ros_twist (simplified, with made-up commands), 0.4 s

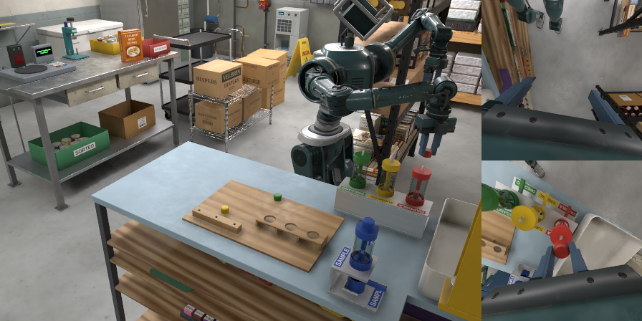R 544 -285 293, 0 -1 -100, 58 81 -1, 28. L 304 246 351, 0 0 -100, -1 100 0, 110. Base. Camera 963 -1516 861, -64 61 -47, 69 73 1

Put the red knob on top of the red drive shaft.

right_twist: {linear: {x: 0.001, y: -0.002, z: -0.045}, angular: {x: 0.00, y: 0.00, z: -0.02}}
right_gripper: {position: 0.000}
left_twist: {linear: {x: 0.000, y: 0.000, z: 0.000}, angular: {x: 0.00, y: 0.00, z: 0.00}}
left_gripper: {position: 0.110}
cmd_vel: {linear: {x: 0.000, y: 0.000}, angular: {z: 0.000}}
